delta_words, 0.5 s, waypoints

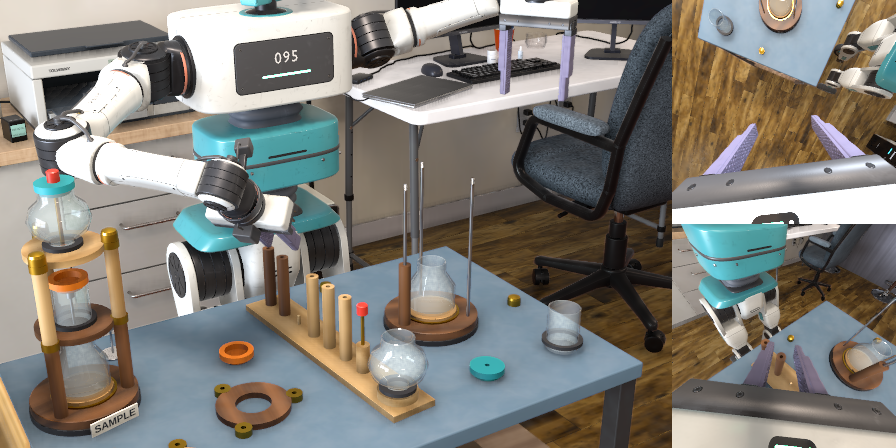R -105 626 1435, 25 65 72, 94 0 -33, 37. L 354 450 1697, 0 100 0, -86 0 51, 100. Base. Camera 779, -1 39 92, 100 2 0

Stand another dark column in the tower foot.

R left 3 down 45 away 1 tipaway 1 ccw 1 L right 0 B500500500
